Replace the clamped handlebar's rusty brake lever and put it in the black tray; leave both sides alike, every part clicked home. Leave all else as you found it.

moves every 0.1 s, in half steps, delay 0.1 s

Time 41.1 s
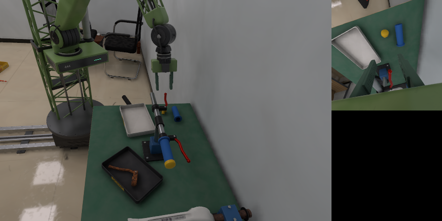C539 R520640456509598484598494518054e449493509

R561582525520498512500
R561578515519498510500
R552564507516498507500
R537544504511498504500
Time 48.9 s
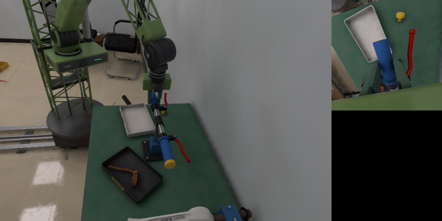C539 R504636426499600507598500519030e441501485

hold
hold
R503498487
R501498494
R500498500
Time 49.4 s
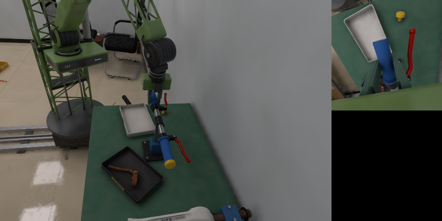C539 R504636426499600506598500520030e441500486

R498498504
R497498505
hold
hold
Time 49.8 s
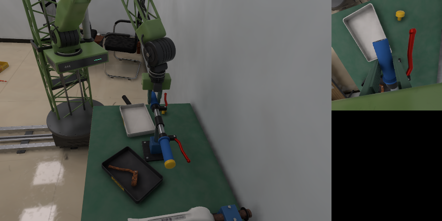C539 R504636426500600505598500520030e441500486

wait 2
R498500507498500501525
hold
R498498504
hold
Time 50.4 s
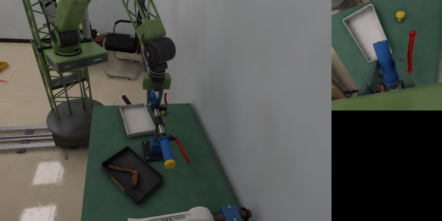C539 R504636427499600504598500520055e441499487

hold
hold
R498500507
R497500518
R493500539
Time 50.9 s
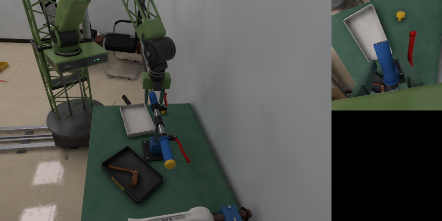C539 R503636427499600504598500520055e441499488

R488502561
R485510579500502500500
R488522587499504498500
R496538581497504500500
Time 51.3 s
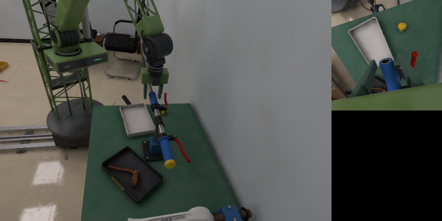C539 R501637441499600504598500519055e440493496

R506550567
R523562551498502501500
R542568538497504500500
R557564531
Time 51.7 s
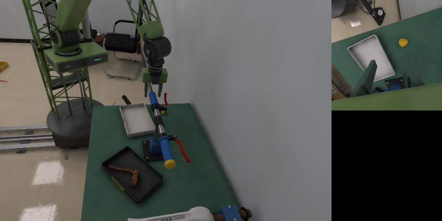C539 R505651455499600501599500516055e449497499

R564550528499502498500
R557534526499502498500
R541518521
R521508514
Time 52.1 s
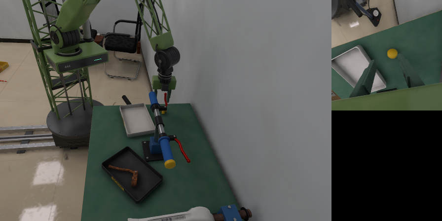C539 R517659461500600500599500515055e459504501

hold
hold
R500500500500502500500
R500500500
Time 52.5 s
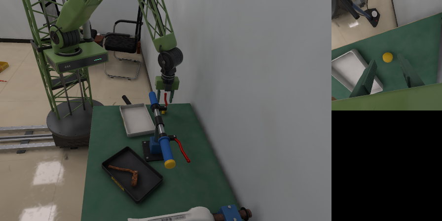C539 R518659462500600500599500514055e459505501

hold
hold
hold
R500512497500506500500
R501530492500514500500
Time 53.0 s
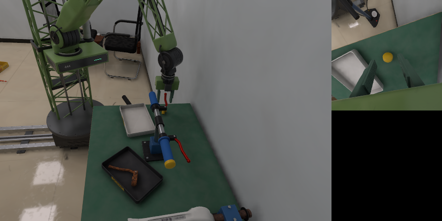C539 R518659462500600500599500513055e460505501

R503552487500522500500
R503564487500526500500
R502556493500518500500
R500540497
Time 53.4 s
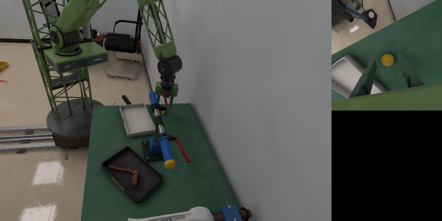C539 R518672459500600501600500497055e465513496

R500518500
hold
hold
hold
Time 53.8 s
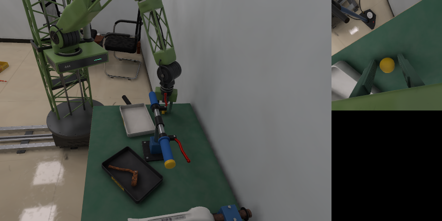C539 R518674459500600500600500496055e466514495

hold
R500500500500500500460
R500500500500500500460
R500500500500500500460
R500500500500500500460
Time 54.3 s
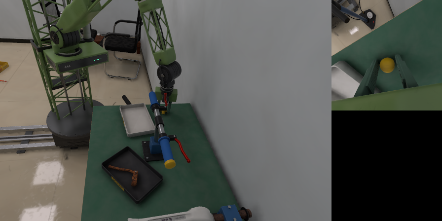C539 R518674459500600500600500496033e466514495

R500500500500500500490
R500500500500500500490
R500500500500500500490
hold
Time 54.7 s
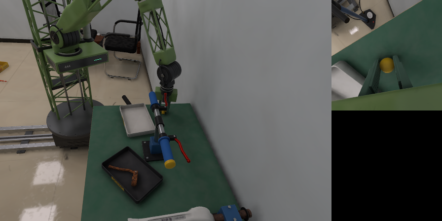C539 R518674459500600500600500496032e466514495

R500492500
R500478500
R496456498492496499500
R486434496479492496500
R478420495471488496500
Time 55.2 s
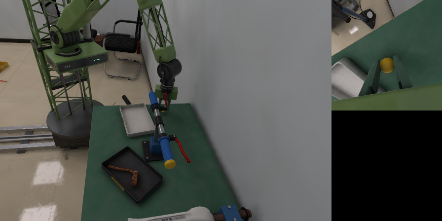C539 R518668459500600496600499498032e462507500

R470424491469488494500
R468432490471488496500
R467438488473490499500
R467442485474490500500
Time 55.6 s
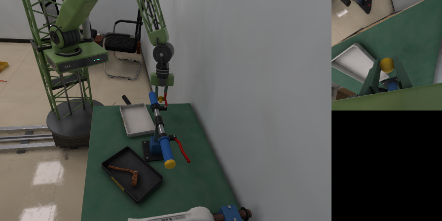C539 R510650457506596473600496508032e452494509

R467448478476490499500
R466448474476490499500
R465454464474492500500
R469460458474492500500
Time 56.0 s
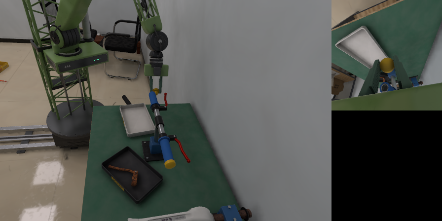C539 R504641452508591459599498515032e443487514

R478472461482494500500
R491486466487496500500
R498496478
hold
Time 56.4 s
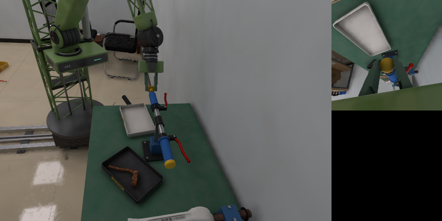C539 R500636444510585448598500519032e441486513

hold
hold
hold
R502500490
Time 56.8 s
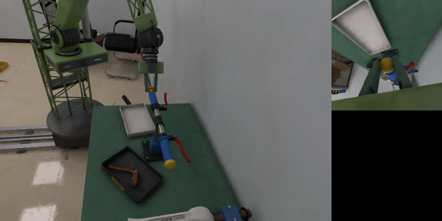C539 R500636444510585448598500519032e441486513

R505502481
R504502479
R503500485499500498500
R502498490
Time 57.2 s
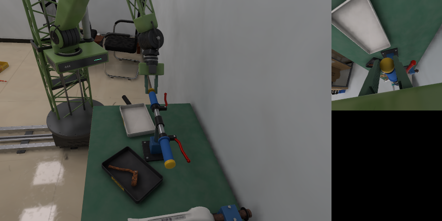C539 R501636441510585448598500519032e441487511

hold
hold
hold
R501500494
R501500486
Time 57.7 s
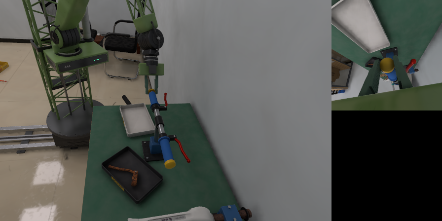C539 R501636440510585448598500519032e441487511

R504504479
R505506478
R505506475
R507510471
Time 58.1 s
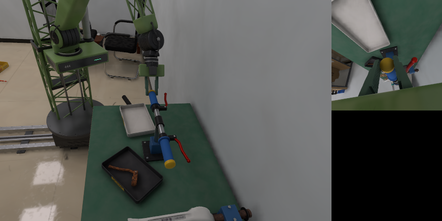C539 R501636438511585448598500520032e441488509

hold
R508510472
R508510472497500500500
hold
hold
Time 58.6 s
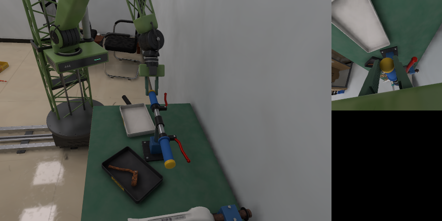C539 R501636438510585449598500519032e441488509

R506508479
R504506489
R500502497
R498500504
R497500505
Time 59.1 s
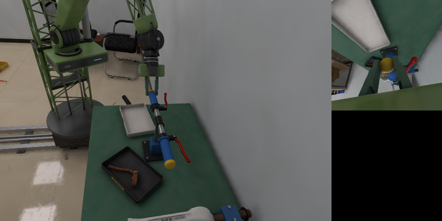C539 R501636438510585448598500520032e441487509

hold
hold
hold
hold
R498500507500500500522
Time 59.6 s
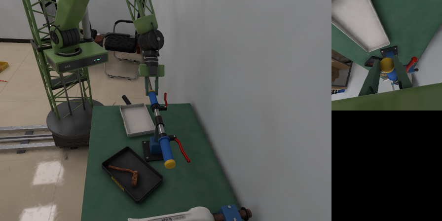C539 R501636437511584447598500519032e441487510

hold
hold
hold
hold
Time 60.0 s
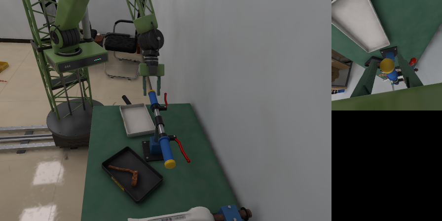C539 R501636439511584447598500520054e441487510

hold
R498500507
R495500519
R494490533500500500521
R491476543
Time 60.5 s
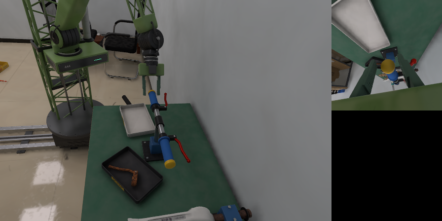C539 R500636441511584447598500520054e441486512

R491452543500500500540
R492430538501500502537
R493428526
R497446515
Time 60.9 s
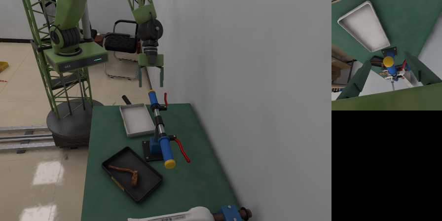C539 R499624450510585448598500520102e432478522

R500472503
R500488500
hold
hold
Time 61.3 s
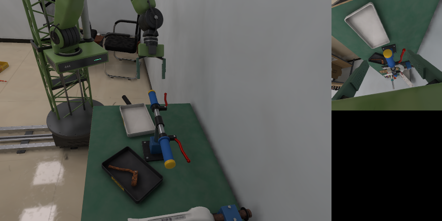C539 R499618451510585448598500520104e430476524

hold
hold
hold
hold
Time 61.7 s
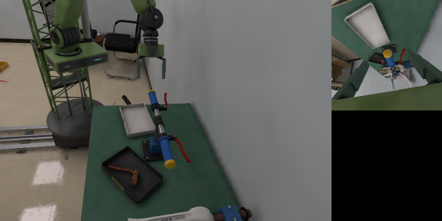C539 R499618451510585448598500520104e430476524

hold
hold
hold
hold
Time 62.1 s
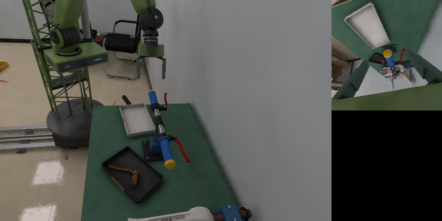C539 R499618451510585448598500520104e430476524

done
